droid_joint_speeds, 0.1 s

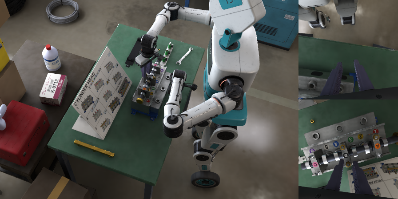R joints 84 18 -80 92 -96 98 113, 457 -39 980, 1 0 -100, 65 76 0, 24. L joints 87 37 -99 134 81 -84 -80, 289 114 920, 0 -1 -100, -3 100 -1, 32. Torso joints 403. Base. Camera 401 1168 2517, 1 -56 -83, -100 -8 4

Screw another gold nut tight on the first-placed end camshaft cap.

[0.14, -0.02, 0.08, -0.03, 0.14, 0.13, -0.34, 0.81, -0.11, -0.54, 0.00, -0.22, -0.05, -0.02, 0.28, 0.75, 0.000, 0.000, 0.000, 0.00]
